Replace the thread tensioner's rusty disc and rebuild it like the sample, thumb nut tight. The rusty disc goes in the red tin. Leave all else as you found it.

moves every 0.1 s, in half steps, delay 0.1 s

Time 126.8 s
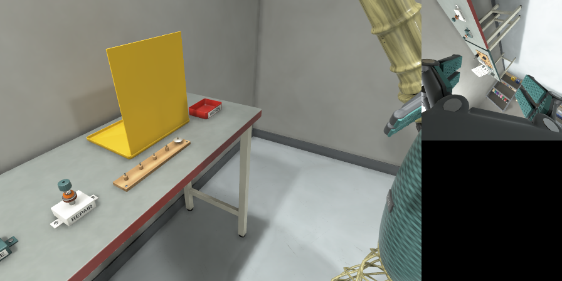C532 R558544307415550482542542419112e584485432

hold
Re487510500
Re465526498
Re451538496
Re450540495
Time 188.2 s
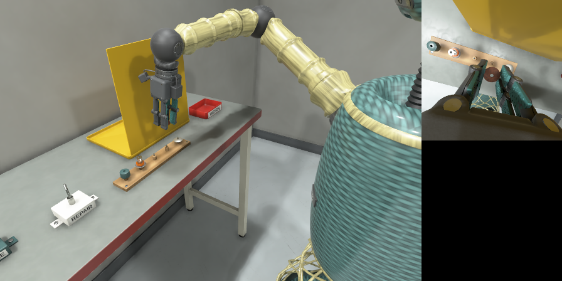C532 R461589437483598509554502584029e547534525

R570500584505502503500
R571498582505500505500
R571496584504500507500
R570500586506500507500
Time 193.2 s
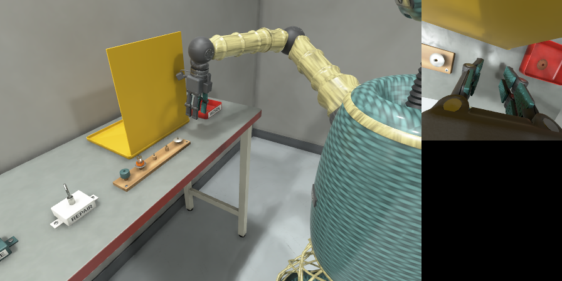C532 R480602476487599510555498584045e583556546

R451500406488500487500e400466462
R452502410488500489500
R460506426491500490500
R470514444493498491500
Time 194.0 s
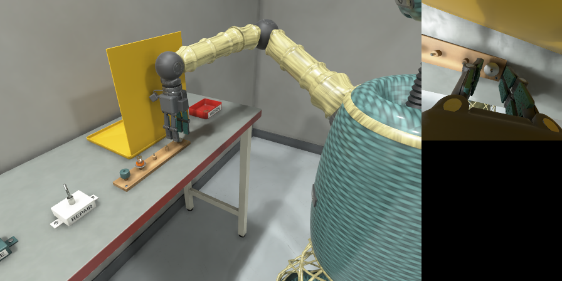C532 R466610450501600500555500583045e552546533

R500522500
hold
hold
hold
hold
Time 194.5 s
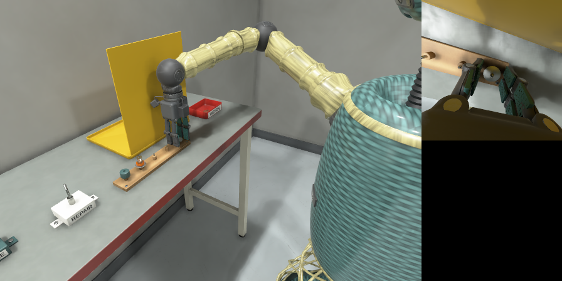C532 R465614450500600500555500584045e551548533

hold
R498498501
hold
hold
R499500498500500500467
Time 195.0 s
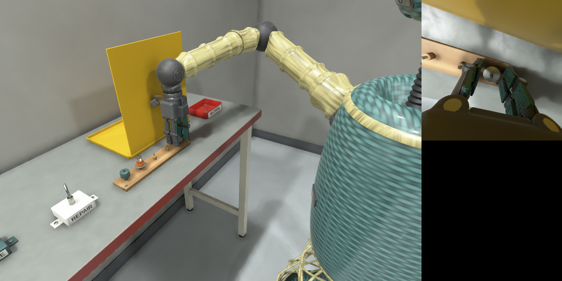C532 R465614450500600500555500584045e551548533

hold
hold
hold
hold
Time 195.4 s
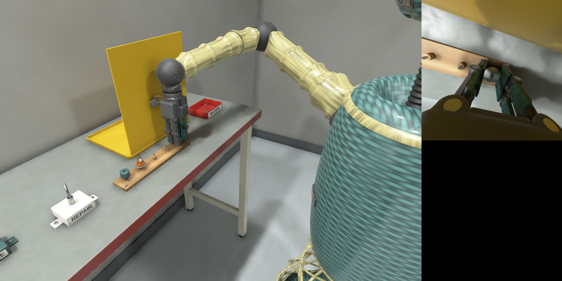C532 R465614450500600500555500584029e551548533

R500496500
R500494500
hold
hold
hold
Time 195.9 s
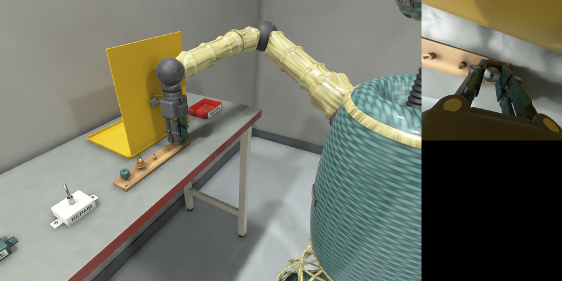C532 R465614450500600500555500584029e551548533

R499478498
R499456498
R495438491
R486432481501498502500e489474484
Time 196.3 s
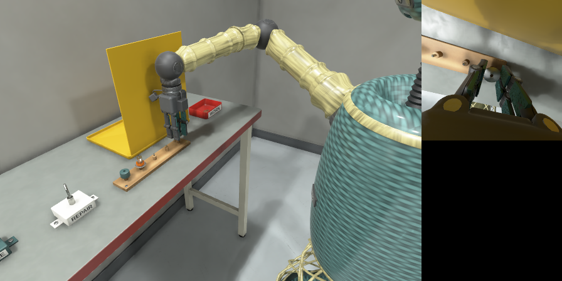C532 R465608450500600500555500584029e552546533

R474442468500498508500e479476479
R465460456500500516500e477476477
R452474439501500527500e469474471
R441484425501500533500e460478468
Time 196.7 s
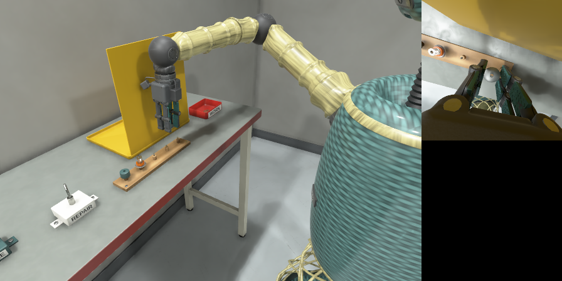C532 R458596442491600500554505584029e548540528

R434490415500500535500
R432490413499500532500
R431490411498500521500
R433492411494498510500
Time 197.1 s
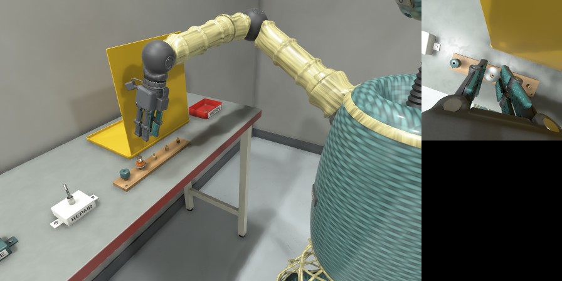C532 R444594424469595501552516584029e537535519

R433494411
R434496413495500504500e429498431
R433496411496500499500
R434496413496500495500
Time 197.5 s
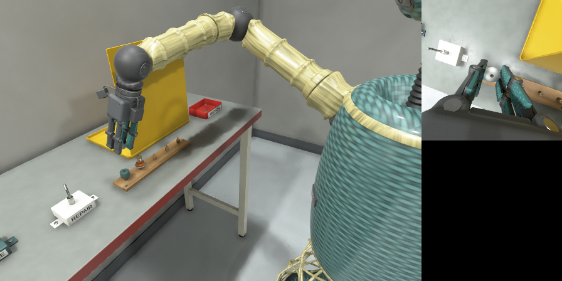C532 R430592405467594498551520583029e522532504

R434496413500500484500
R436498412503500472500
R436500412503500468500
R437500416504500470500
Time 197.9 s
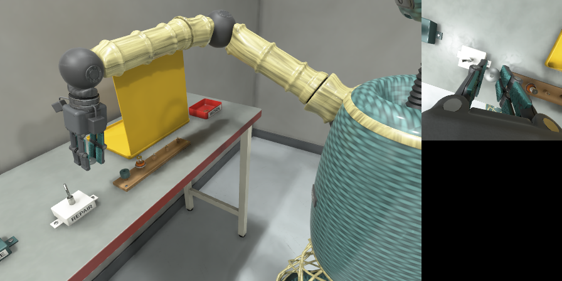C532 R415591386483599498554511584029e504532482

R453502436504500476500
R472510458504500484500
R486520479502500493500
R491528490499500498500
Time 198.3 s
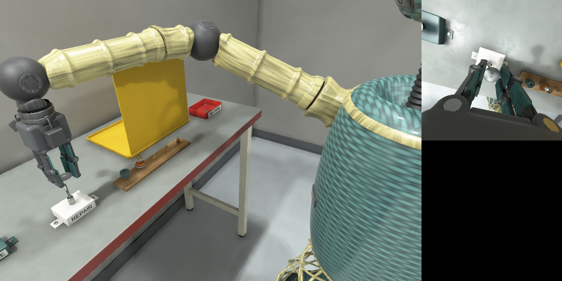C532 R406593373500600500555500584029e491537459

R497520497
hold
hold
hold
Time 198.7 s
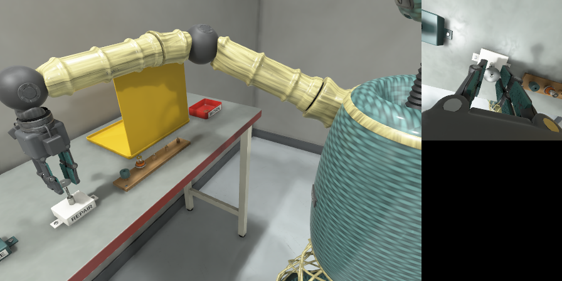C532 R405596372500600500554500584029e490539458

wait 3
R500500500
hold
hold
R500502500
R500504500
R500506500
R500504500
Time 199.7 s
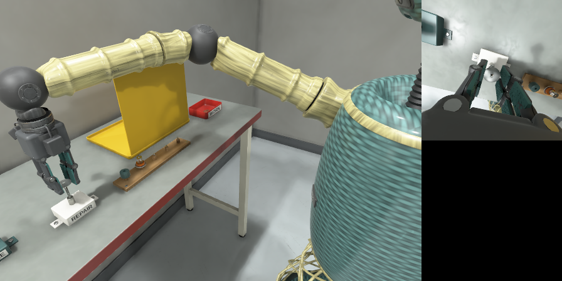C532 R405597372500600500554500584029e490539458

R502504499
hold
R500502500
R500502500
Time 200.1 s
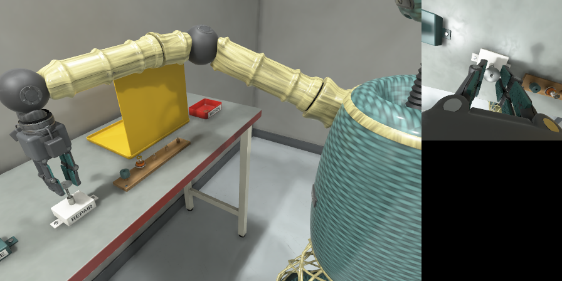C532 R405598373500600500554500584029e490540458

R500504500
hold
R500504500
R500508500
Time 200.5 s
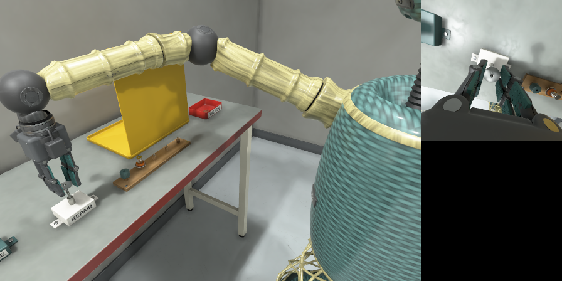C532 R405598373500600500554500584029e490540458

R500510500
R500510500
R500510500
R500510500
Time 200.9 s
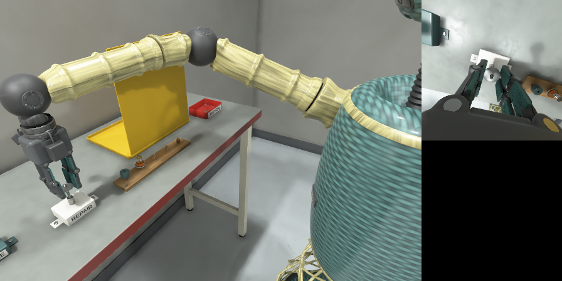C532 R405600373500600500554500584029e489541458

R500510500
R500510500
R500510500
R500510500
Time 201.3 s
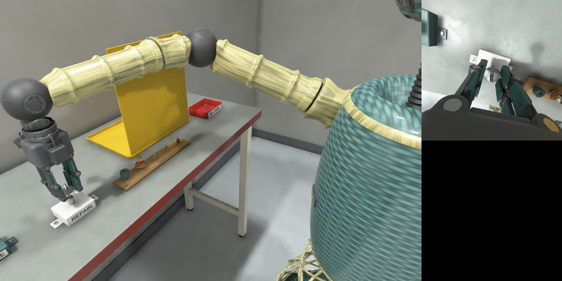C532 R405602373500600500554500584029e489542459

R500510500
R500510500
R500510500
R500512500
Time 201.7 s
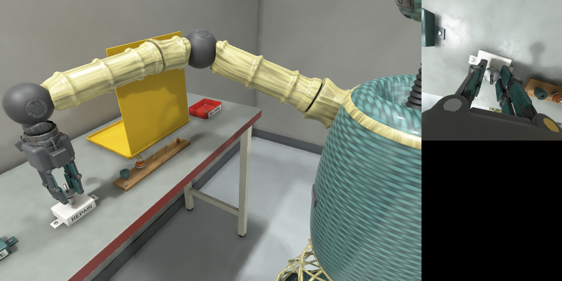C532 R405605372500600500554500584029e489543459

R500512500
R500510500
R500508500
R502506499
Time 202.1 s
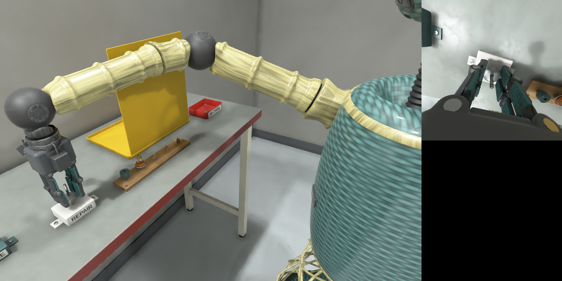C532 R405607372500600500554500584029e488544459

hold
R500500500
R500500500500500500513
hold
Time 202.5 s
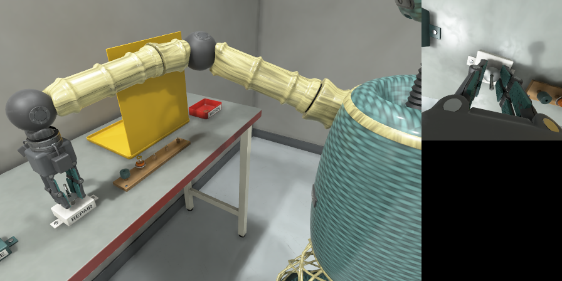C532 R405608373500600500554500584029e488544459

hold
hold
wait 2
R500480500
R500458500
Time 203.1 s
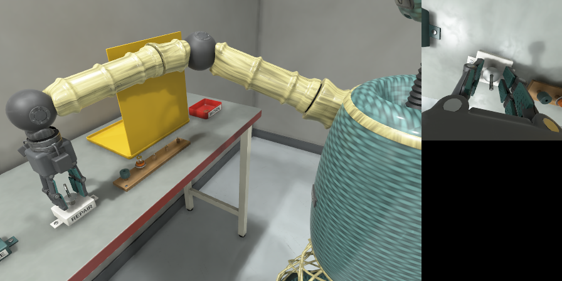C532 R405608373500600500555500584043e488544459

R501438498
R502430499
R507440509501500504500
R519462522500500508500
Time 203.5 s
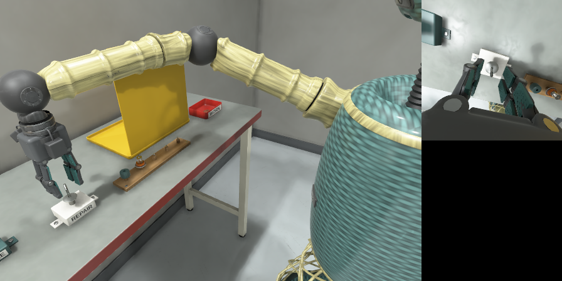C532 R405596373500600500554500584043e490539458

R535486542496500516500
R549502563494500524500
R562510574494500531500
R568512578496500528500
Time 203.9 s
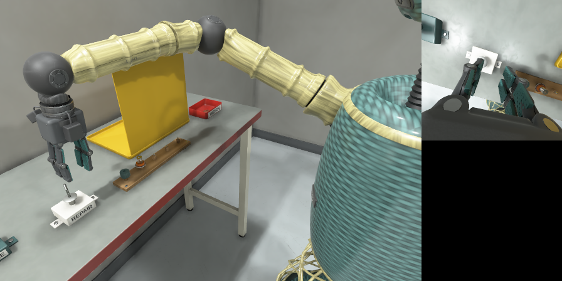C532 R411592379491600499554506584043e498534473

R570514578498500507500
R570518580502500485500
R568522579504500472500
R564522573505500467500
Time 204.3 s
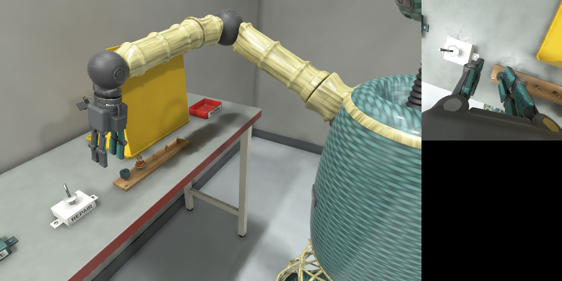C532 R426595396478597496553515584043e513533495

R551526556505500472500
R533532536505500480500
R518544520503500489500
R509552510
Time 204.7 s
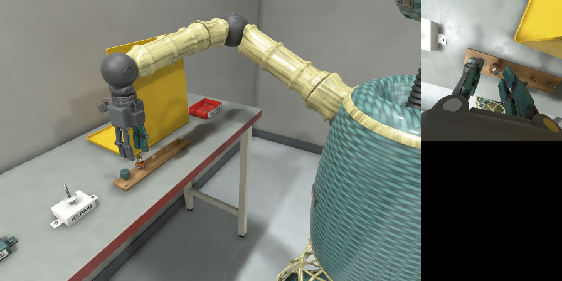C532 R439601411498600500554502584043e517537503

R504550505
R500540500
R499522498
hold
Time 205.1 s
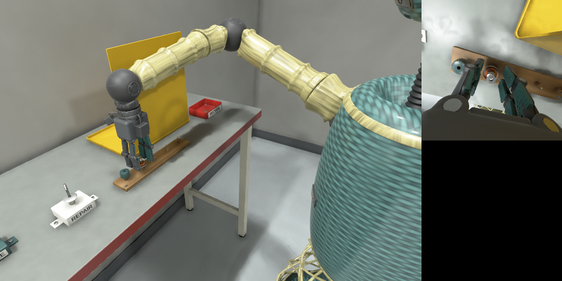C532 R440612413500600500554500584043e517541505

hold
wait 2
R499500498
hold
R499500498
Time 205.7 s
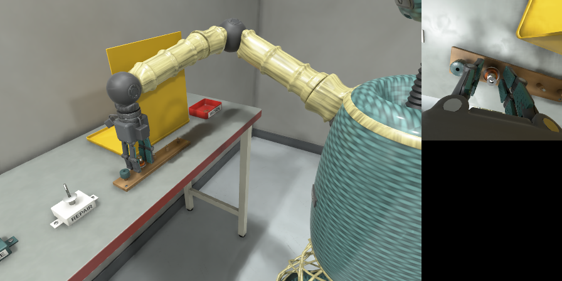C532 R440613413500600500554500584043e516541504

hold
hold
R500500500500500500470
hold
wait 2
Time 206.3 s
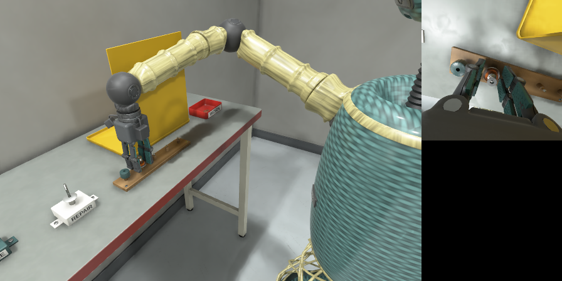C532 R440613413500600500554500584031e516541504

hold
hold
R499488498
R499468498
R497448497
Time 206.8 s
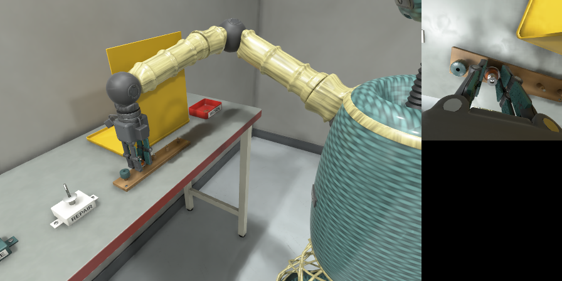C532 R440612412500600500554500584030e516541504

R493434491
R483434478
R469444463
R451462445
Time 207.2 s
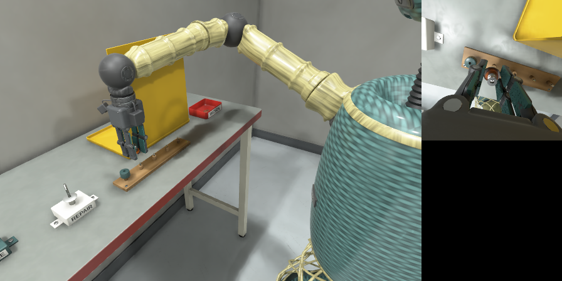C532 R438599410500600500554500584030e516535501

R439480430
R434488419500500500500
R431490418
R429490418
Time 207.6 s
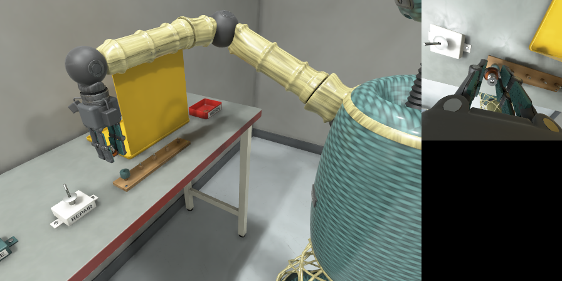C532 R428593398501600500554500584030e506533485

R429492418
R438494426
R447498438
R463506456
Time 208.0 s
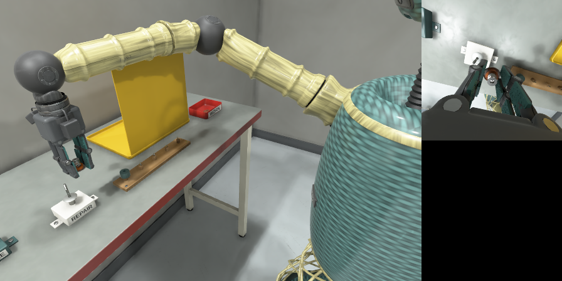C532 R412591381501600500554499584030e494534464

R478522475
R491524490
hold
hold
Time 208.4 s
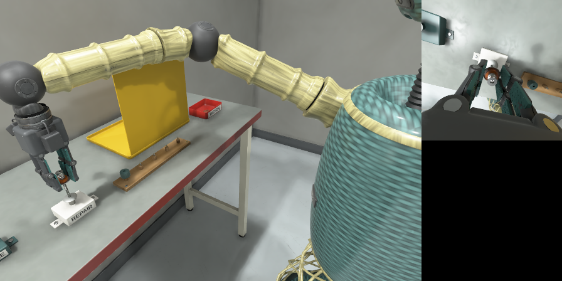C532 R405595372500600500554500584030e490537457

hold
hold
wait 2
R501500502
hold
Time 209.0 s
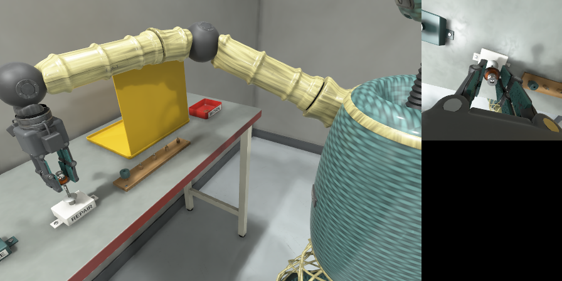C532 R405595372500600500554500584030e490537457

hold
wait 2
R502502499
R502504499
R500504500
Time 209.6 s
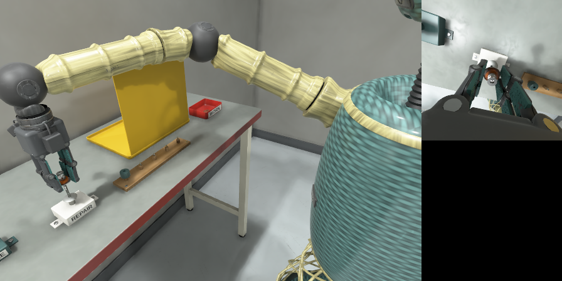C532 R405595373500600500554500584030e491537457

R499504498
hold
R502502499
R500502500
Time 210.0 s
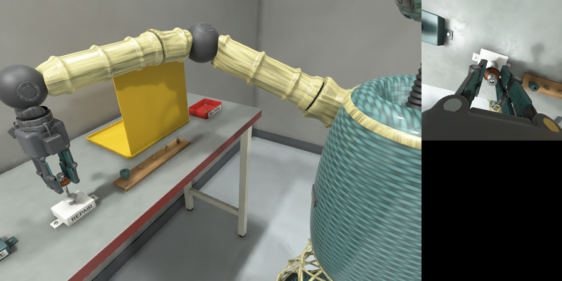C532 R405596372500600500554500584030e490538457

R500504500
hold
R500504500
R500506500
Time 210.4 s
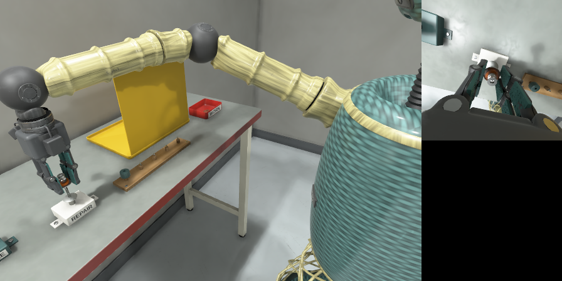C532 R405596372500600500554500584030e490538457

R500508500
R500510500
R500510500
R500510500
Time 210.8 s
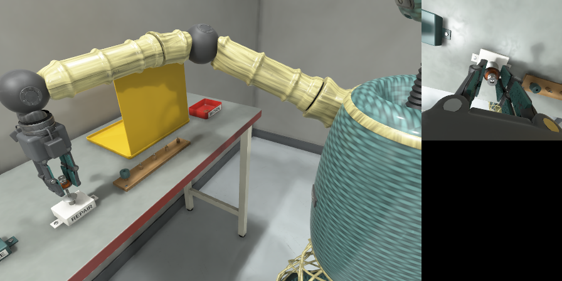C532 R405598372500600500554500584030e490539458

R502510499
R502510499
R500510500
R500510500
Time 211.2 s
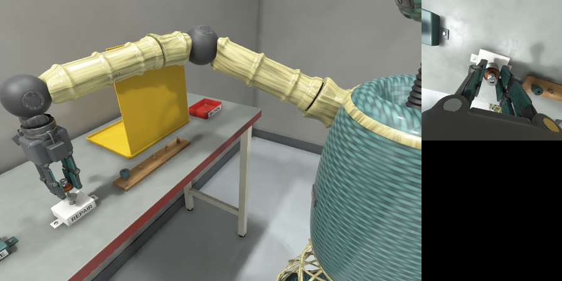C532 R405601372500600500554500584030e490540458

R500510500
R500510500
R500508500
R500508500
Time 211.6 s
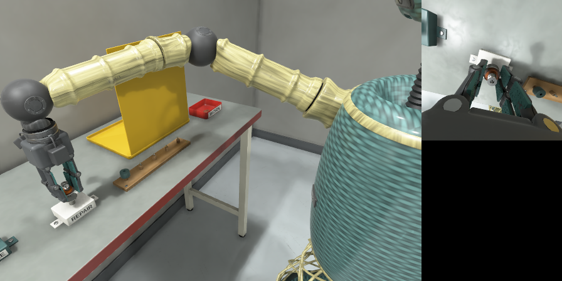C532 R405603372500600500554500584030e489541458

R500510500
R500510500
R500510500
R500506500
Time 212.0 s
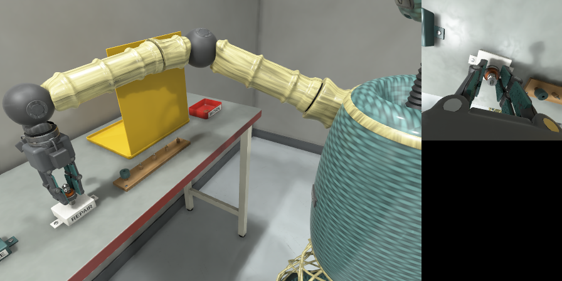C532 R405605372500600500554500584030e489542459

R500504500
hold
R500502500500500500512
hold
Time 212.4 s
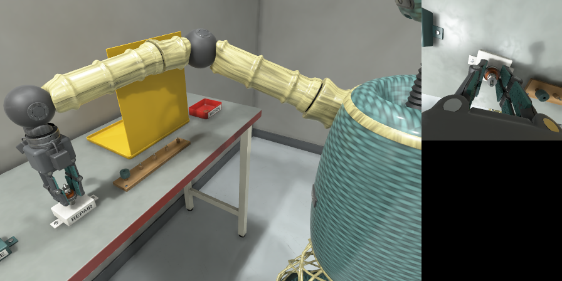C532 R405606372500600500554500584030e489542459

hold
hold
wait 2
R502482499
R502462499
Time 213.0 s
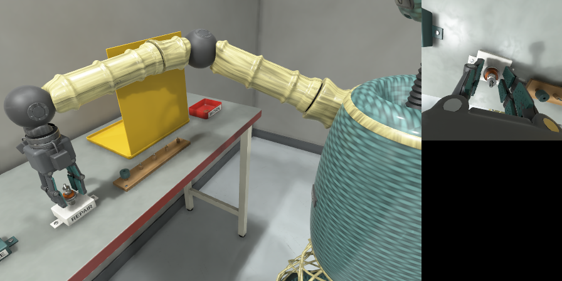C532 R405606373500600500554500584042e489542459

R500444500
R500438500
R508450506501500502500
R518470518500500508500
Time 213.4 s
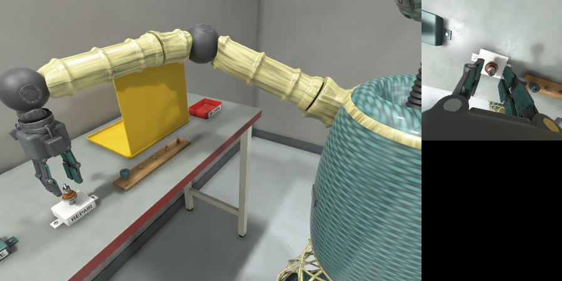C532 R405596373500600500554500584042e490538458

R534492538497500518500
R551508554494500523500
R562516566495500518500
R565518569
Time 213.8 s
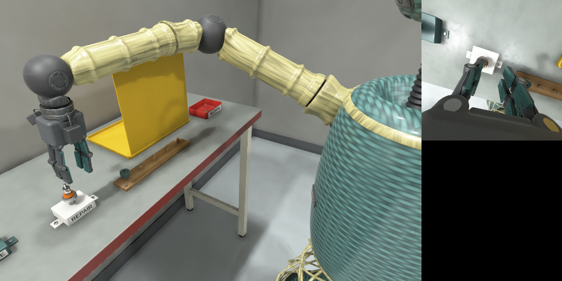C532 R412593380488599498554508584042e498533472

R567522566502500491500
R564526565504500478500
R550530550506500476500
R534534534505500480500
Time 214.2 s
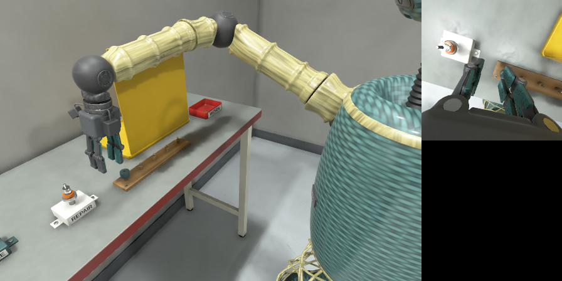C532 R427598395491600498554506584042e508534489

R519542517
R508550508501500496500
R503548503
R500536500
